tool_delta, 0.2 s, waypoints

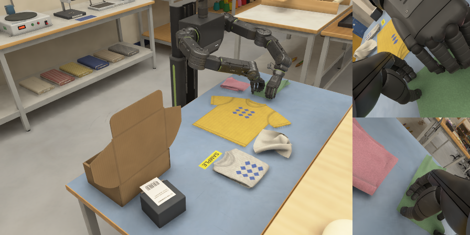R 421 869 1590, 0 100 0, 65 0 76, 23, tips 12 21 105, 18 57 105, 3 57 105, -10 57 102, -23 58 92. L 493 869 1532, 0 100 0, 65 0 76, 22, tips 12 -22 104, 18 -57 105, 3 -57 105, -11 -58 102, -23 -58 92. Base. Camera 882, -2 55 84, 100 4 0

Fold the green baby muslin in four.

R500501504500500500489t500506500i500496500m501495500r500496500l500496500 L500501505500500500492t501496500i500504500m500504500r500504500l500504500
